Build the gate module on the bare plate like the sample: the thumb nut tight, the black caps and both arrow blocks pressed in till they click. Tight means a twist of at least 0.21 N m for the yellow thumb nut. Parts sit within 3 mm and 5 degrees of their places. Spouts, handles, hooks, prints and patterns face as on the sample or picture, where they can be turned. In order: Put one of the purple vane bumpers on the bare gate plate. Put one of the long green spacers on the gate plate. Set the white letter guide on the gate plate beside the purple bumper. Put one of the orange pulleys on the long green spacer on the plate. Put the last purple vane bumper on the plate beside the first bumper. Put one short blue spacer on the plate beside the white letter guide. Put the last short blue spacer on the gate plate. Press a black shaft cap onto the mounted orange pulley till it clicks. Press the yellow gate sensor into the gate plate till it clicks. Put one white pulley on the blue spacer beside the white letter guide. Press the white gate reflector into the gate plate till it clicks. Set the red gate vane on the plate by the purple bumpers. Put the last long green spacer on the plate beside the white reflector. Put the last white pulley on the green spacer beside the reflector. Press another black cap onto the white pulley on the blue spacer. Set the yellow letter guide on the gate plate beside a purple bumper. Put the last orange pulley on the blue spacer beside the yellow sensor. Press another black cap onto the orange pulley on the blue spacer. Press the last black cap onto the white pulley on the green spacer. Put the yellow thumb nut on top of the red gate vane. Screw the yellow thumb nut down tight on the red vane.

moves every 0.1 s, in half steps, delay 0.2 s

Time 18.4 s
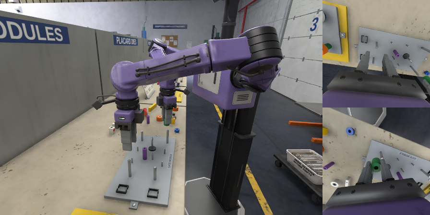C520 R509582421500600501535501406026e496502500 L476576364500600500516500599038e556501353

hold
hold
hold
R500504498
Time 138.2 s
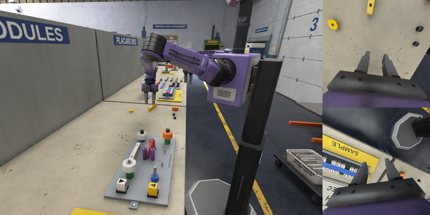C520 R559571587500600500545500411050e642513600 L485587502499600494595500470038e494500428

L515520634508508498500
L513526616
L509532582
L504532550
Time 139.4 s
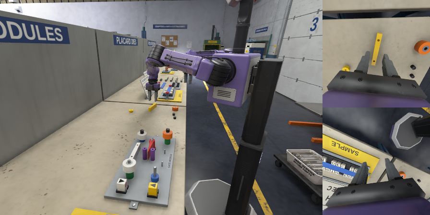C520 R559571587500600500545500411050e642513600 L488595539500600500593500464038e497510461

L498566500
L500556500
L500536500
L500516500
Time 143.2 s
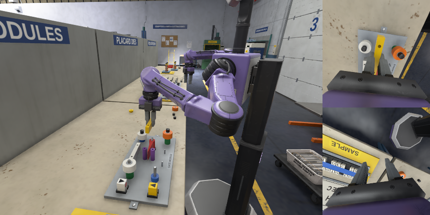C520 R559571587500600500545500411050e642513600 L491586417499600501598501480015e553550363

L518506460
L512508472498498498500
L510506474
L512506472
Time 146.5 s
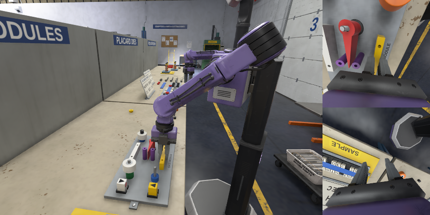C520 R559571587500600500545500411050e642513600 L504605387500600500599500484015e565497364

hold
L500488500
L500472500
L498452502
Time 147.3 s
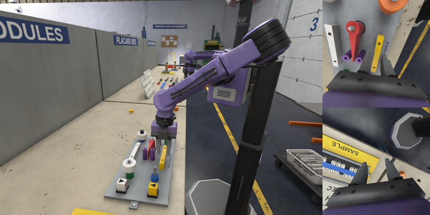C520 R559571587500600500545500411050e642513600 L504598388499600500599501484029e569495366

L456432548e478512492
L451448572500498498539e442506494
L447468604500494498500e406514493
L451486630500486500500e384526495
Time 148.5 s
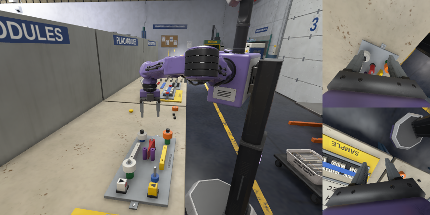C520 R559571587500600500545500411050e642513600 L488582438501600495600500510068e525514370

L553504640496468500500
L561502636496468500500
L567500633496470498500
L571500631498470498500
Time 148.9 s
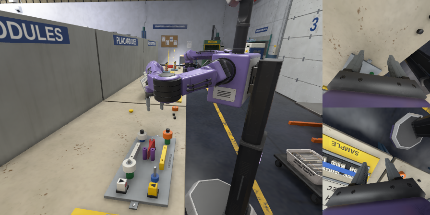C520 R559571587500600500545500411050e642513600 L495583467502600493595500532068e504534388

L575500629498470498500e471546652
L577500629498468498500e487542652
L577500629498470496500e501536650
L577504629498470496500e515528646
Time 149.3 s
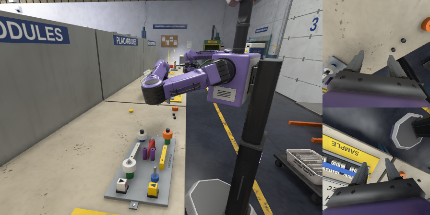C520 R559571587500600500545500411050e642513600 L507584492505599490586501551068e493544416

L575508627498470496500e529526640
L571520621498474498500e541528628
L565534611500480498500
L549548584500488498500
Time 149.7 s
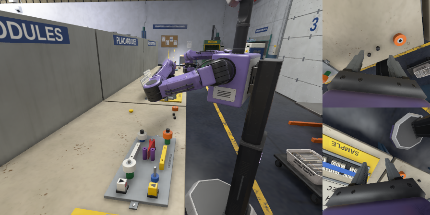C520 R559571587500600500545500411050e642513600 L520584517509599489574501567068e494549444

L528550550502494498500
L510542520
hold
hold
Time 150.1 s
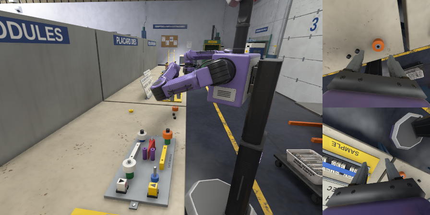C520 R559571587500600500545500411050e642513600 L530591534510599488567502574068e502554461

hold
hold
L500520500
L500540498
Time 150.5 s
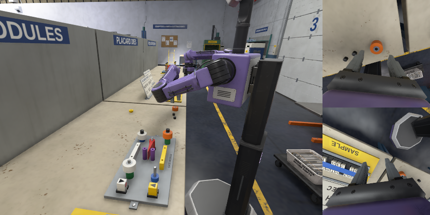C520 R559571587500600500545500411050e642513600 L530594534511599490567500574068e503556460

L498560498
L498566498
L500556500
L500538500
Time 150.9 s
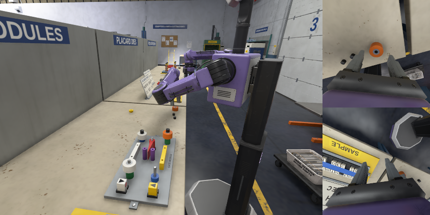C520 R559571587500600500545500411050e642513600 L530600534511599490567500574068e504560459

L500518500
hold
hold
L500500500500500500460
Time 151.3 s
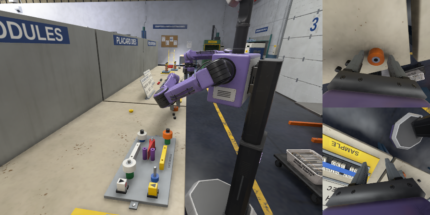C520 R559571587500600500545500411050e642513600 L530608534511599490567500574068e506563458

L500500500500500500460
L500500500500500500460
L500500500500500500490
L500500500500500500490
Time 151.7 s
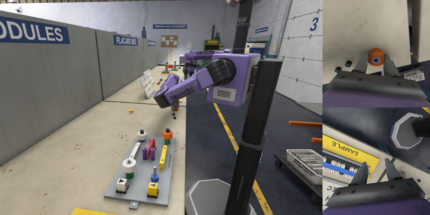C520 R559571587500600500545500411050e642513600 L530609534511599490567500574044e506563458

L500500500500500500490
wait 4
L500484500
L498462496
L492428482
L484408462
L469408428e456460444
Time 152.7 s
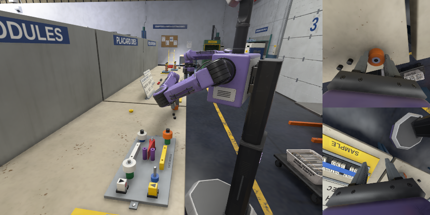C520 R559571587500600500545500411050e642513600 L530604533511599490567500574044e505562458

L455426400
L445450378
L441470368498498500500
L439486364
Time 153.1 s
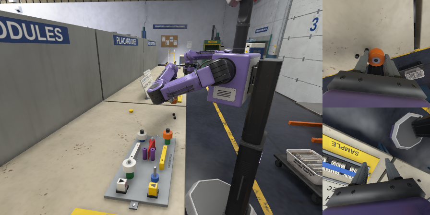C520 R559571587500600500545500411050e642513600 L524589520511599491567500574044e498555449

L439496364
L439500364
L439500362498498500500
L439500362e535430346
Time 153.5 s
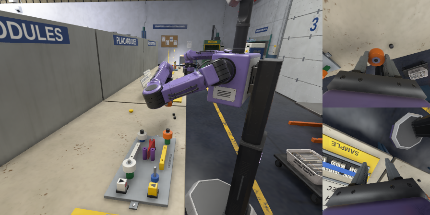C520 R559571587500600500545500411050e642513600 L513586495511599491566500575044e494551423

L441500362e549412352
L445500362e565400363
L451498360498498500500
L457498358
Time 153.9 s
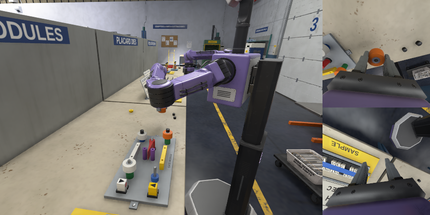C520 R559571587500600500545500411050e642513600 L504587472511599491566500575044e501540394

L463498356
L471498356500498500500
L479498354
L487500354
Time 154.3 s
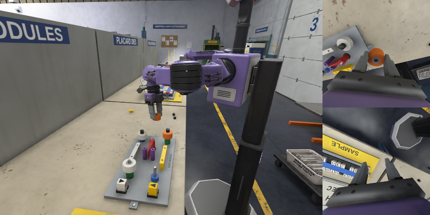C520 R559571587500600500545500411050e642513600 L495586442511599490565500576044e518520373

L493500352498498500500
L497498352e608446483
L501498352e602452491
L503498352498498500500e588462499
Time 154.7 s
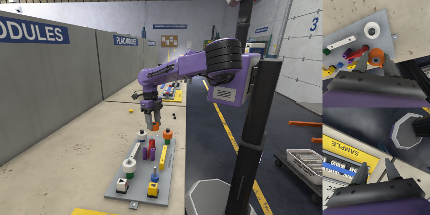C520 R559571587500600500545500411050e642513600 L494587415511599491564500577044e541506364

L503500352e574472503
L503502352
L503504356
L503506370
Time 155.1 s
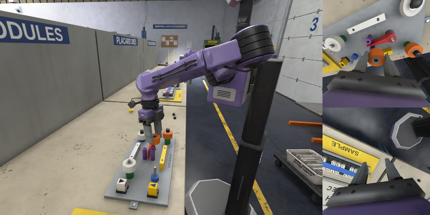C520 R559571587500600500545500411050e642513600 L495587387511599491563500577044e559499364

L503508390
L501514428
L500518460
L498514486
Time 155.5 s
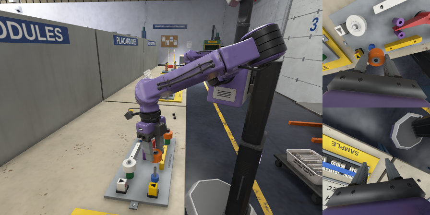C520 R559571587500600500545500411050e642513600 L496588364511599491563500577044e566498364

hold
hold
hold
L500504502
L500510500
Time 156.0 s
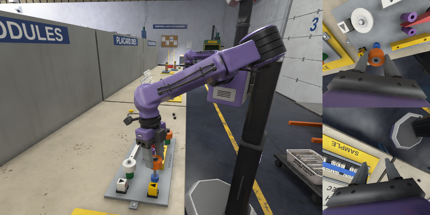C520 R559571587500600500545500411050e642513600 L496590361511599490563500577044e566499364

L500516500
L500524500e490504498
L500540502e482510496
L500552502e478516494
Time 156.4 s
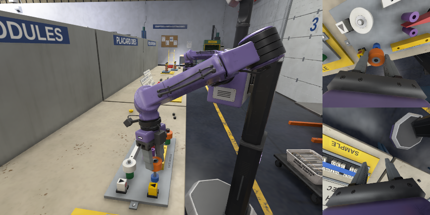C520 R559571587500600500545500411050e642513600 L496592361512599490563500577044e565500363

L500546500
L500530500
hold
hold
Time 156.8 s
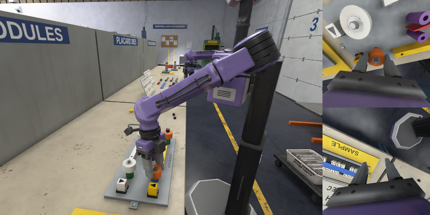C520 R559571587500600500545500411050e642513600 L496601361512599490563500577044e562502362

hold
hold
L500504500500500500515
hold
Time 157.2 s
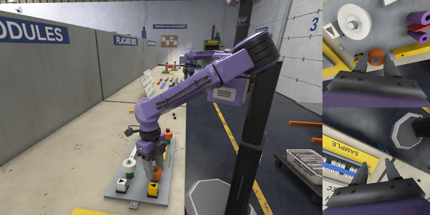C520 R559571587500600500545500411050e642513600 L496601361512599490563500577044e561503362

hold
hold
L500496500
L500480500
L500464504
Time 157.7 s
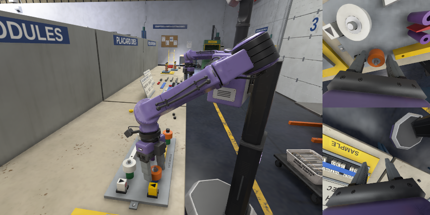C520 R559571587500600500545500411050e642513600 L496602361512599490563500577059e561503362

L500444524
L502436552500498500481
L499448590
L499470622500496500500e480492504
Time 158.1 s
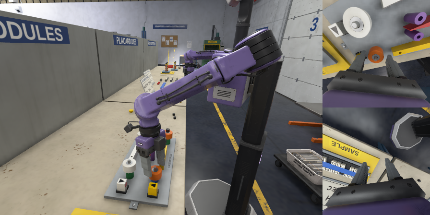C520 R559571587500600500545500411050e642513600 L496596362511599490563500577059e563501363

L497490642500494498500e460504500
L497496646502494498500e444512500
L497500646502494500500
L497500646502492500500
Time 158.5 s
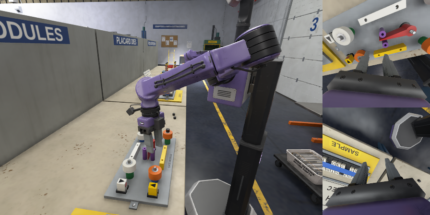C520 R559571587500600500545500411050e642513600 L495589382511599490562501579040e561499364

L499500646502492500500
L501500646500492500500
L507500646500494500500
L515500646502494500500e390554537
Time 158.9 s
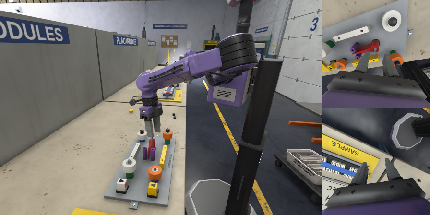C520 R559571587500600500545500411050e642513600 L494589409512599491558500582040e547505363

L525500644502494500500
L537500640502492500500
L547500636502492500500
L555500632502492500500
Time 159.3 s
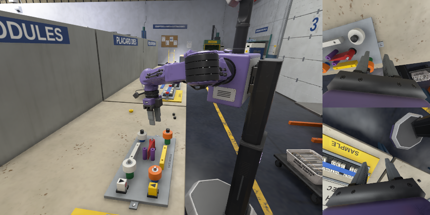C520 R559571587500600500545500411050e642513600 L496589436512599491554501584040e526515369

L565500629500494500500
L575500627500494500500
L581502623502494500500e433578623
L583504621502494500500e447576634
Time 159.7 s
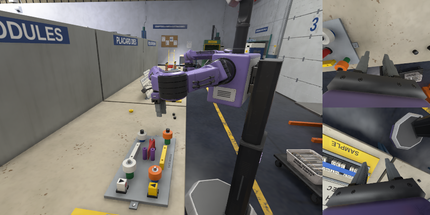C520 R559571587500600500545500411050e642513600 L505589462513599492550501587040e508531383

L579510611502494498500e463566632
L571516601
L551524574
L534528546
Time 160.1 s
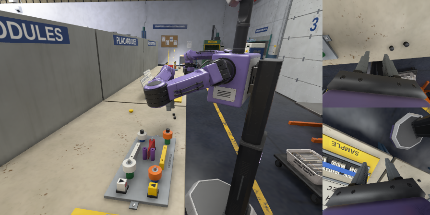C520 R559571587500600500545500411050e642513600 L519590484513599492547501588040e496544407

L516520520
hold
hold
L500502500500500500500
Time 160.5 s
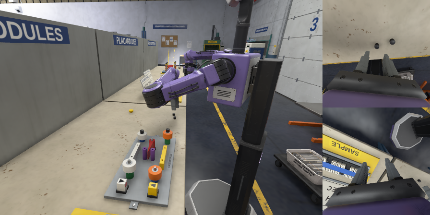C520 R559571587500600500545500411050e642513600 L526594495513599493546500589040e494550420

hold
L500500500
L500502498
L500518498
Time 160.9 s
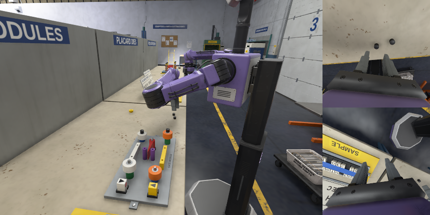C520 R559571587500600500545500411050e642513600 L526594495513599493546500589040e494550420

L500538498
L498560500
L498570500
L498560500
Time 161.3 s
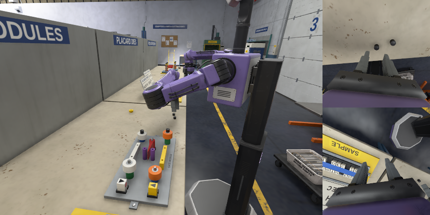C520 R559571587500600500545500411050e642513600 L526598495513599493546500589040e495551419

L500540498
L500518498
hold
hold
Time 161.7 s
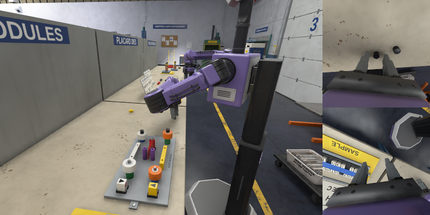C520 R559571587500600500545500411050e642513600 L526608495513599493546500589040e496555418

L500500500500498500460
hold
L500500500500500500500
hold
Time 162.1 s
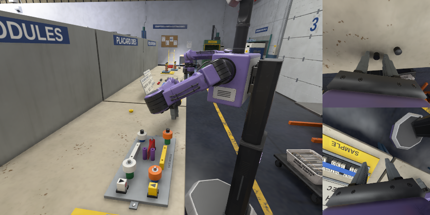C520 R559571587500600500545500411050e642513600 L526609495513599493546500589025e497555418

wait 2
L500482500
L498460498
L488426484e490472486
L476406464
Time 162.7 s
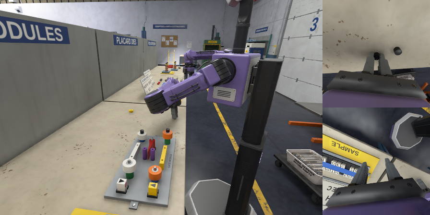C520 R559571587500600500545500411050e642513600 L526609495513599493546500589017e497555418

L455408434
L435428405500498500500
L423454385
L417474375498498500500
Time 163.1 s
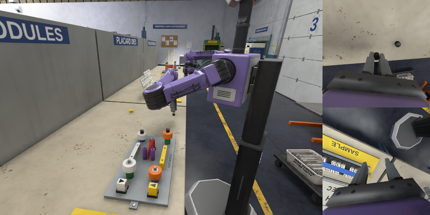C520 R559571587500600500545500411050e642514600 L522593489513599493546500589017e495548412

L419490371
L421498369498498500500
L429500365
L439500360e605406411
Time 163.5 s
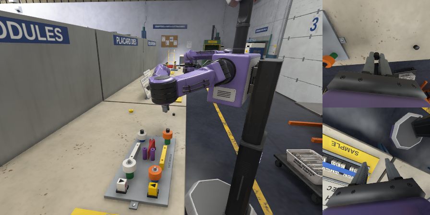C520 R559571587500600500545500411050e642514600 L508587467513599494545500589017e505533387

L453500356500498500500
L463500352
L475498352498498500500
L485498350498498500500
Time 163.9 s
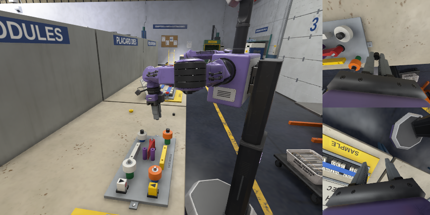C520 R559571587500600500545500411050e642514600 L498587444514599494544500590017e524516370

L495500350e606446481
L501500348498498500500e602452489
L503500348e590460497
L503500348498498500500e578470501
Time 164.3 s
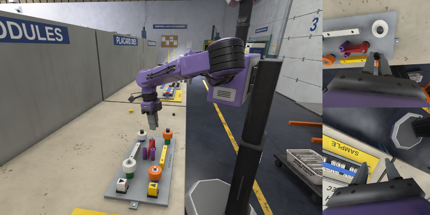C520 R559571587500600500545500411050e642514600 L494587413514599494543499590017e545505364

L503502350e562478503
L503504352500498500500e546486502
L503508366e530492502
L503510386
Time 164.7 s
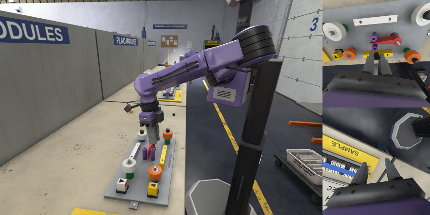C520 R559571587500600500545500411050e642514600 L496587385514599494542500591017e561499364

L503516422
L500518456
L500514484498500500500
L498506496
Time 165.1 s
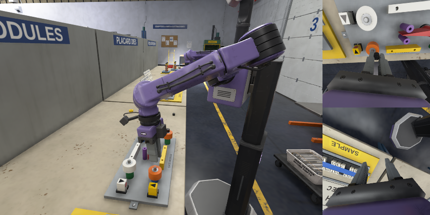C520 R559571587500600500545500411050e642513600 L497589363514599495541499591017e565498364

hold
hold
hold
L500506502
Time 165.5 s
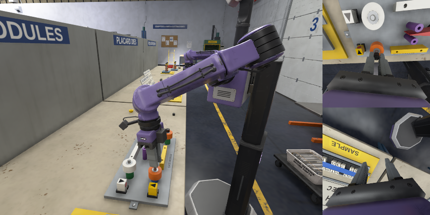C520 R559571587500600500545500411050e642513600 L497591361514599494541500591017e564499364

L500512502
L500518500
L500518500
L500520500
L502522500
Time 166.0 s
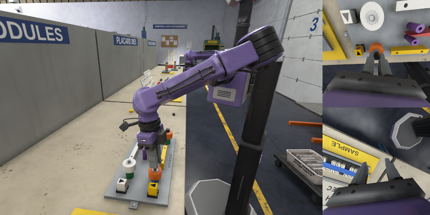C520 R559571587500600500545500411050e642513600 L497593361514599494541500591017e564500363

L502520500
L502520500
L502522502
L502524502
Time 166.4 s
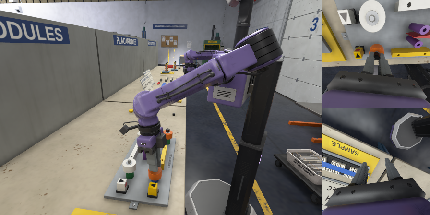C520 R559571587500600500545500411050e642513600 L497595360513599494541500591017e563501363

L496504496500500500500
hold
hold
hold
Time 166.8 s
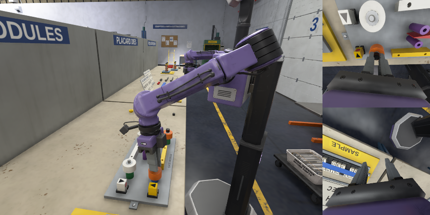C520 R559571587500600500545500411050e642513600 L497595360513599493541501591017e563501363

hold
L496502496500500500500
L496498498
L496496498
